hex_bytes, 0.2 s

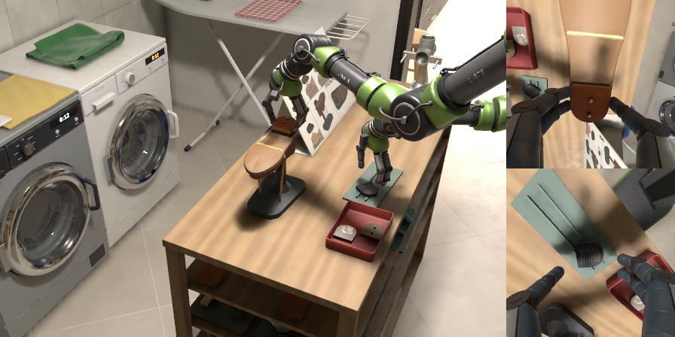R 325 934 1319, 0 100 0, 40 0 -92, 77, tips 0 -48 145, 12 46 147, -12 47 147. L 80 787 1354, 0 100 0, -87 0 49, 49, tips 0 33 146, 12 -33 147, -12 -34 147. Base. Camera 1019, 0 57 82, 100 1 0

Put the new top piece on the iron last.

8077FF82480080080061F800800800800800800800800800800800800800800800B9C8008158008007EE801800800800800800800
